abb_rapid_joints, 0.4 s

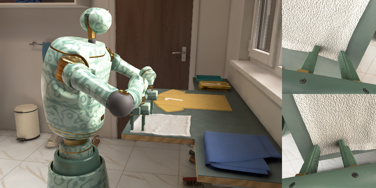R joints 85 37 -88 131 111 -113 40, 367 -118 820, 0 0 -100, 100 0 0, 40. L joints 65 35 -66 129 120 -139 47, 378 125 821, 0 0 -100, -100 1 0, 41. Torso joints 227. Base. Camera 559 -1251 1289, -15 96 -26, 99 16 1
T_ROB_R: MoveAbsJ [85.1,37.1,-88.1,130.8,110.7,-113.2,40.0], vmax, fine, tool0;
T_ROB_R: g_MoveTo 40.0;
T_ROB_L: MoveAbsJ [65.2,34.7,-65.9,129.4,119.6,-139.4,46.9], vmax, fine, tool0;
T_ROB_L: g_MoveTo 41.3;
Set_torso [227.3];
Set_base [0.0,0.0,0.0];

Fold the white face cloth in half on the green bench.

T_ROB_R: MoveAbsJ [84.1,36.7,-88.5,130.3,109.1,-112.8,39.8], vmax, fine, tool0;
T_ROB_L: MoveAbsJ [63.7,34.6,-65.8,128.9,117.7,-139.1,45.9], vmax, fine, tool0;
T_ROB_L: g_MoveTo 38.3;
Set_base [0.1,0.2,0.0];
